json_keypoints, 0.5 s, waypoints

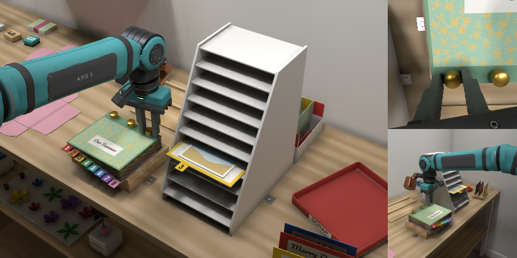R 825 -143 98, -1 0 -100, -4 100 0, 26. Base. Camera -3 -709 884, 69 37 -62, 46 -89 -2
{"arm": {"points": [825.3, -142.5, 217.8, 825.5, -165.7, 97.8, 823.8, -119.6, 97.8]}, "base": [0.0, 0.0, 0.000]}

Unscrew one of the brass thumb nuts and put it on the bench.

{"arm": {"points": [825.4, -142.9, 218.3, 833.2, -148.2, 98.3, 816.4, -137.1, 98.4]}, "base": [0.2, 0.0, 0.000]}
